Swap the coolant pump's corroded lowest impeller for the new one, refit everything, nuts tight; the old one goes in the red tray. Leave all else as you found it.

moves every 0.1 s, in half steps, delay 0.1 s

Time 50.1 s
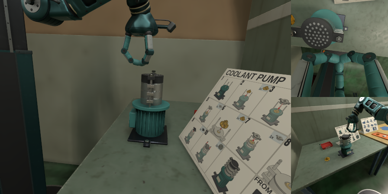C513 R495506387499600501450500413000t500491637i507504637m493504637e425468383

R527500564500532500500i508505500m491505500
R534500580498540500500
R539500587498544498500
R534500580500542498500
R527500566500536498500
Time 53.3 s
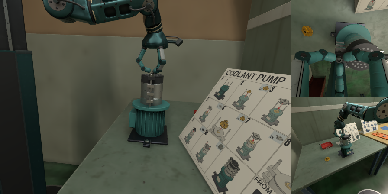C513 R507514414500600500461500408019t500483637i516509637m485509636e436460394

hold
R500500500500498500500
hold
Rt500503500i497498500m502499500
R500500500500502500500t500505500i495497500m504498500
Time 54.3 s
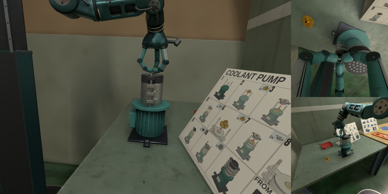C513 R507514414500600500470500405010t500486637i512507637m489506637e435461394

R500502500500560500500t500506496i492495495m506497495
R500500500500558500500
R500498500500536500500t500506496i493495495
R498500500500506500500m506496496
R500500500498458500500
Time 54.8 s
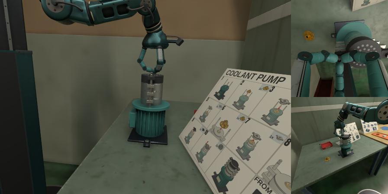C513 R507514414499600501434500425008t500487636i511506637m490506636e430464395

R500500498498418500500i492495495
R500500498500396500500t500506496i492495494m507496495
R500500500502392500500i492495494
R500500500502390500500i492495494
R500500500502390500500i492495494
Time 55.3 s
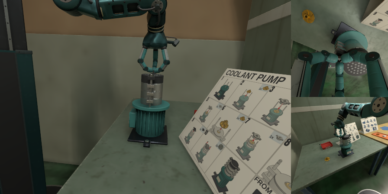C513 R507514414500600500506500400008t500487636i511506636m490506636e444452394

R498500500500392494500
R498500500499400488500
R498496500499436490500
R498492500500474496500
hold
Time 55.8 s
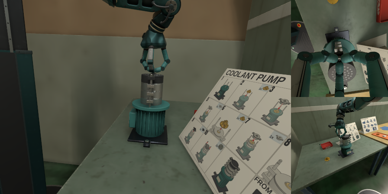C513 R507514414506600501574496433008t500487636i511506636m490506636e452441396

R498496500
hold
Rt500504498i495496496m504497496
Ri495496496m504497496
Ri495495496m504497496
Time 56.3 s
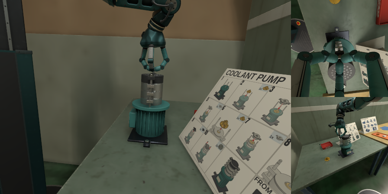C513 R507513414506600501575496434008t500487636i511506636m490506636e452442396

R500494498500508502500i495495496m504497496
R500486498500522506500i495495496m504497497
R497482488501540510500i495495496m504497497
R490480473501558508500i495495496m504497497
R478484450500572506500i495495496m504496497
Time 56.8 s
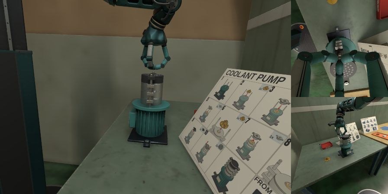C513 R507510412501600500560499420008t500487636i511506636m490506635e450446394

R468488430500584502500t500505497i495495496m504496497
R463490417500594500500t500506496i494495495m505496496
R461490413500600500500i493494495m506495496
R461490413500600500500i493494494m507495495
R461492413500600500500i493494494m506495495
